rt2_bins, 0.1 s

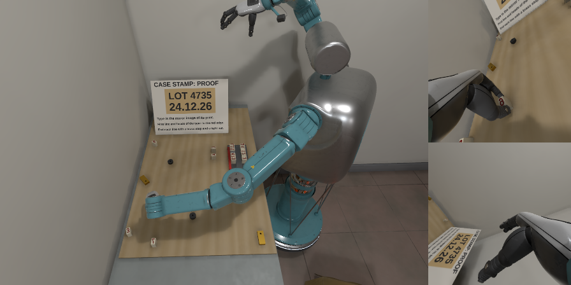R 444 66 584, 43 -12 -89, 76 58 29, 96, tips 15 -12 123, 21 106 124, 4 106 125. L 445 652 39, 0 -1 -100, -93 36 0, 10, tips 15 -28 125, 16 -63 126, 6 -44 70. Base. Camera -25 899 925, 40 -57 -72, -82 -57 -1

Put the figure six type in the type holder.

0 128 128 128 128 128 128 0 128 128 128 128 128 128 128 128 128 128 128 136 128 128 128 255 128 128 128 128 128 128 128 128 127 128 128 128
